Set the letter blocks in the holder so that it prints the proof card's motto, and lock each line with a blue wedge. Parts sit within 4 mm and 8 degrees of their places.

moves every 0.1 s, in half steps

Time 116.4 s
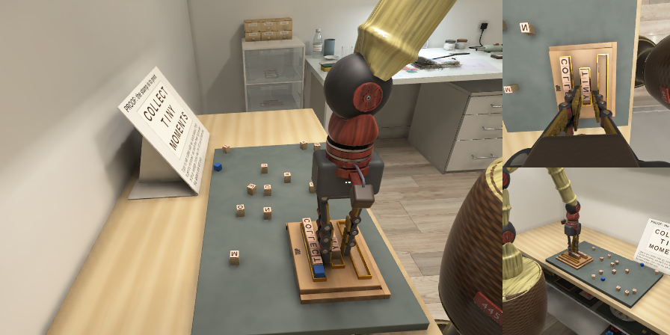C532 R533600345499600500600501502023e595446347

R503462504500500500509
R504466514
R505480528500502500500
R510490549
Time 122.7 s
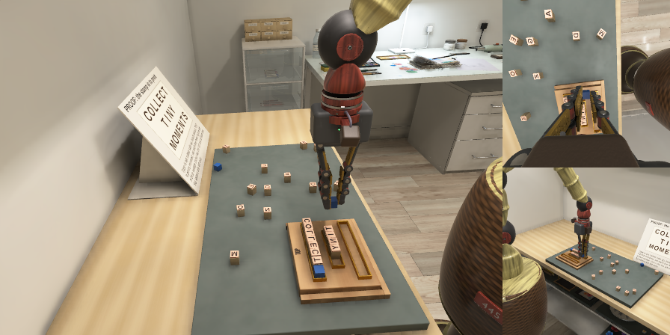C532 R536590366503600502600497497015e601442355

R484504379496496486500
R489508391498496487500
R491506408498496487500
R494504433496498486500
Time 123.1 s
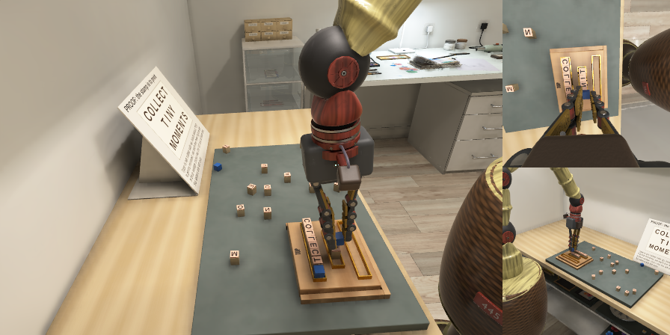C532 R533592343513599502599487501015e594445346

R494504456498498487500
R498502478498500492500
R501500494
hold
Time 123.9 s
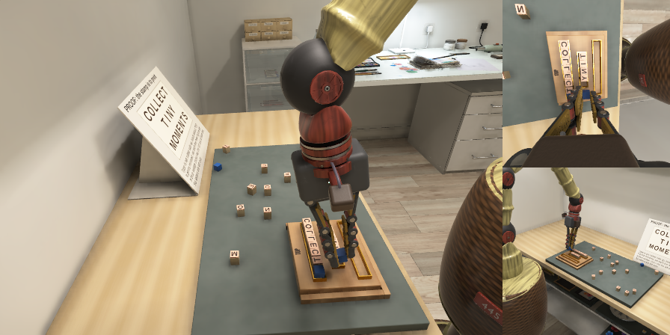C532 R532593337519598500598481501015e589447344

R500498500
hold
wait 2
R500510512
R500520521
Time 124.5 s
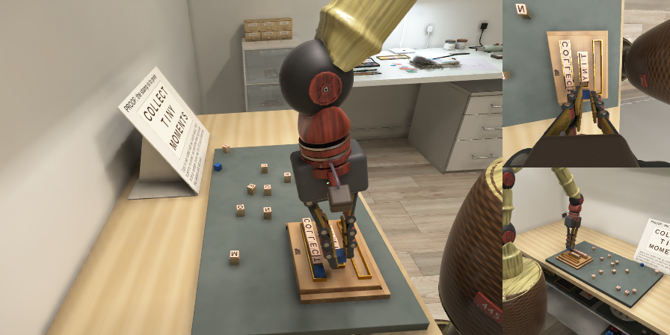C532 R531593337519598501598481501015e588448344

R502522522
R501514514
R502508508
R503506504501500503500
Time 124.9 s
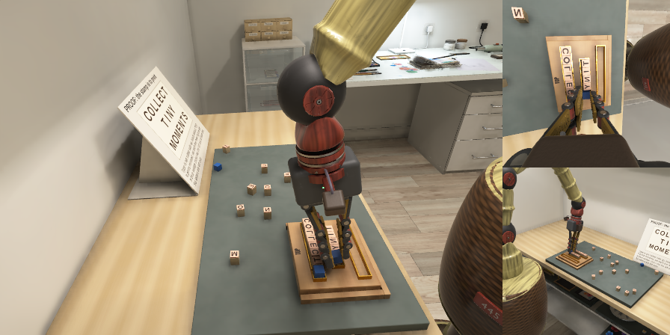C532 R531598341519598500598481501015e586450345

R506506501500500512500
R506506501500500521500
R506504501500500525500
R507504499500500525500
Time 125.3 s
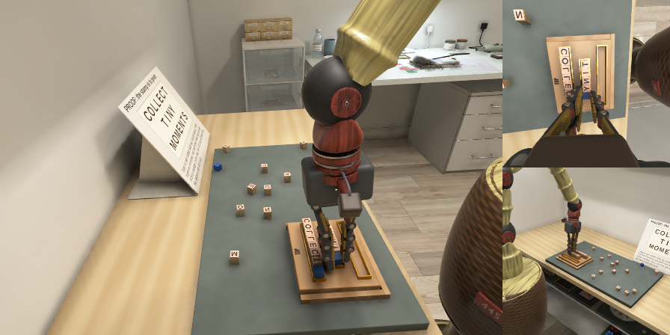C532 R532599341507600500600493501014e591447345

R504510500500500516500
R503516499
R502522501
R502526501
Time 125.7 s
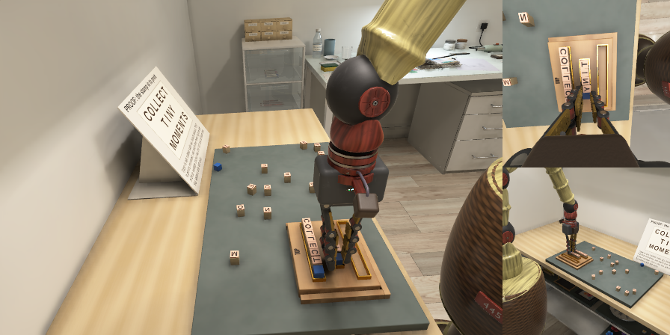C532 R533600341500600501600500501015e594446345

hold
R502526501
hold
hold
R502514501
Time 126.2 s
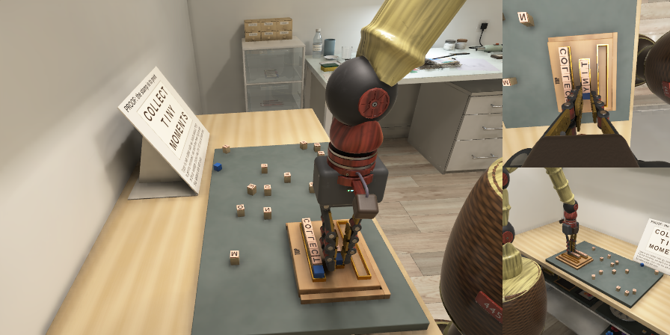C532 R533600341500600501600500501014e593447345

R502506501
R502500501
R502496501
hold
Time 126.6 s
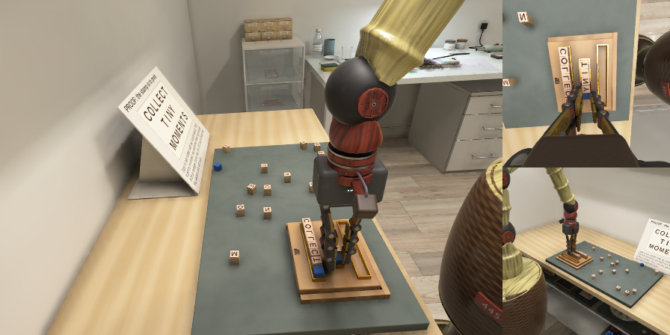C532 R533600341500600501600500501014e594446345

hold
hold
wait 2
R502496501499500502510
R502498501499500502508
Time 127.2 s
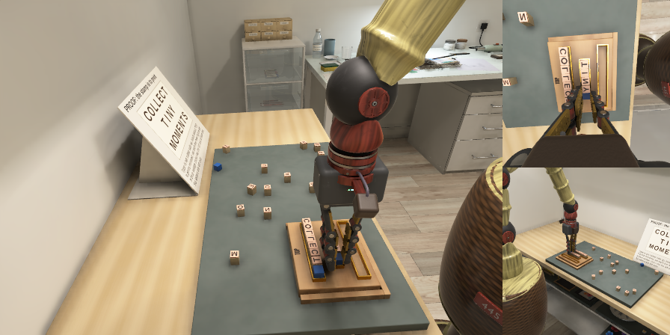C532 R533600341499600500600501501015e595446345

hold
R500496500
R502478501
R503462504500498500515
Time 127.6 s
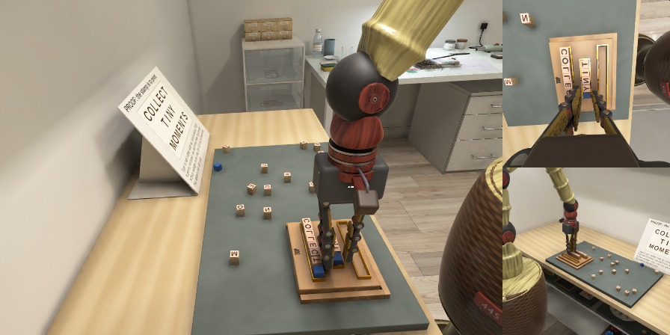C532 R532597341499600500600501501023e596446346

R506464515500494500500
R509480530500488500500
R516490554500478500500
R520490575500470500500
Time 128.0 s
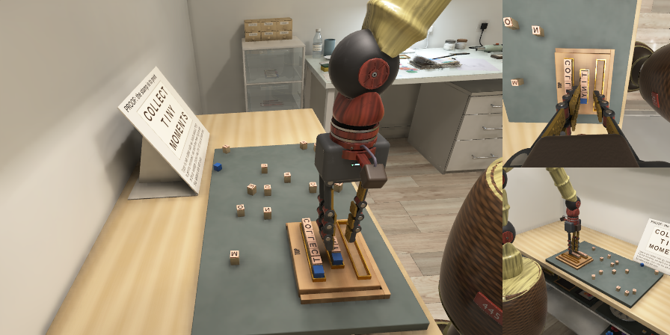C532 R535594349499600500599501513032e600443348

R528488595500462500500
R531488610500456500500
R531496618501452498500
R531502618503452499500
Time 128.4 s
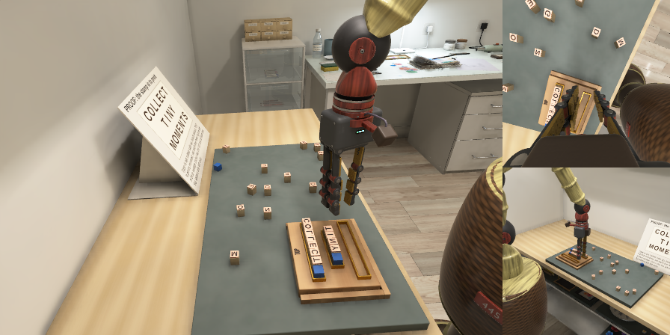C532 R541592372499600499590501544032e604441357

R531508618503452499500
R533510614503452499500
R530518603503458499500
R525524587503464499500
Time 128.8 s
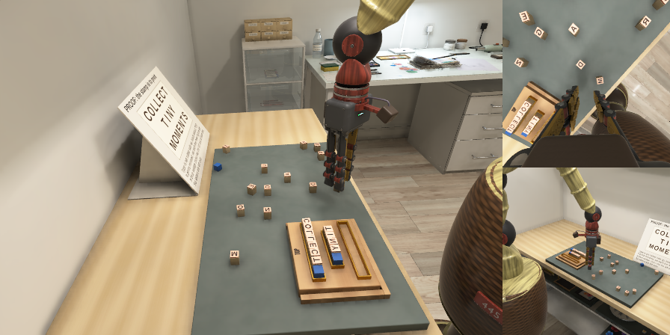C532 R547596394499600499572501569032e604443367

R518520562502474501500
R512512541504482502500
R507504520504490500500
hold
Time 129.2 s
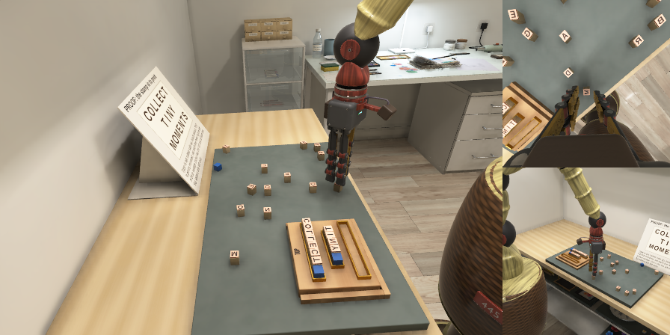C532 R549599402499600500563501577032e603445372

hold
hold
hold
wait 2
R504496497
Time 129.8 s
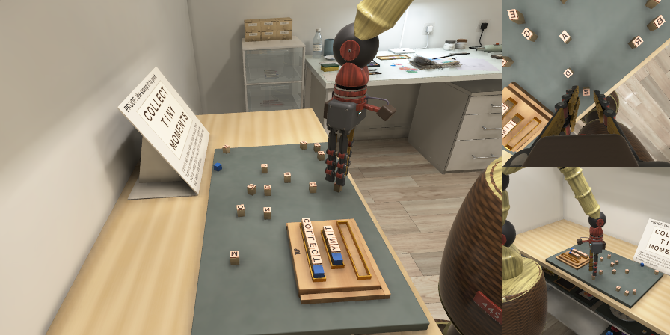C532 R549599402499600500563500577032e603445372

hold
hold
hold
R502504501
R504512502
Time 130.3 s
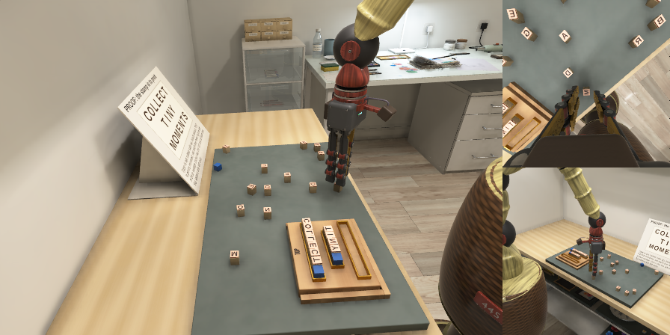C532 R549599402499600500563500577032e603445372

R504522500
R503528499
R501522498
R501512498
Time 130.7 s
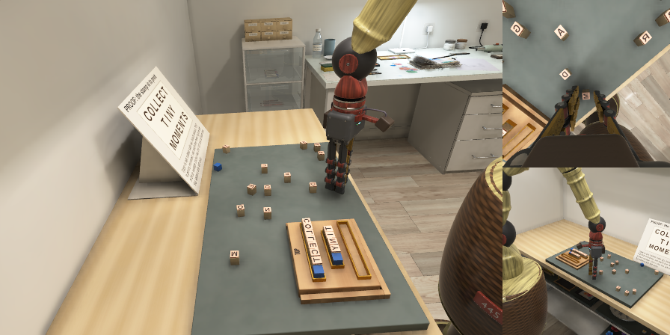C532 R549605402500600500563500577032e599448374

hold
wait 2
R503496499500500500468
hold
hold
